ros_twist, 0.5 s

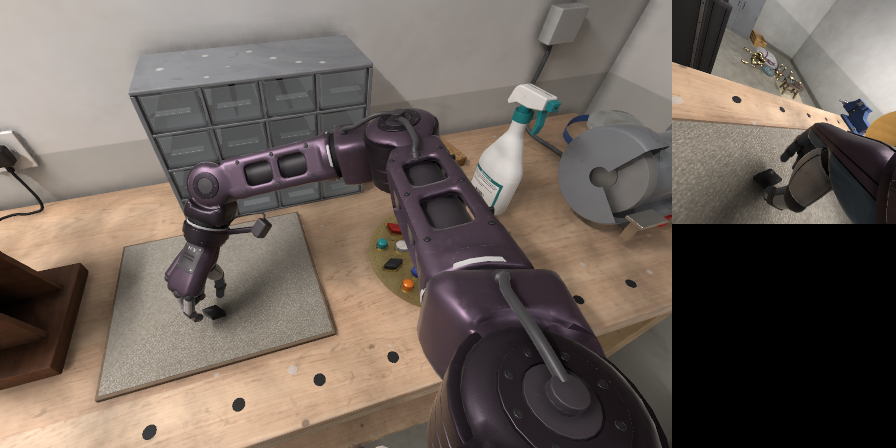R 454 -97 926, 0 0 -100, -31 95 0, 22, tips 12 16 104, 13 63 105, 6 37 62, -8 34 56, -18 33 50. Base. Head -43 46. Camera 110 -57 1405, 51 -47 -72, -68 -73 0

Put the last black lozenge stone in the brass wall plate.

twist: {linear: {x: -0.001, y: 0.000, z: -0.038}, angular: {x: 0.00, y: 0.00, z: 0.00}}
gripper: {position: 0.011}
thumb: {thumb_x: 0.000, thumb_y: 0.014, thumb_z: 0.000}
index: {index_x: 0.000, index_y: -0.021, index_z: 0.000}
middle: {middle_x: 0.000, middle_y: 0.000, middle_z: 0.000}
ring: {ring_x: 0.000, ring_y: 0.000, ring_z: 0.000}
little: {little_x: 0.000, little_y: 0.000, little_z: 0.000}
cmd_vel: {linear: {x: 0.000, y: 0.000}, angular: {z: 0.000}}
head: {pan: 0.00, tilt: 0.00}
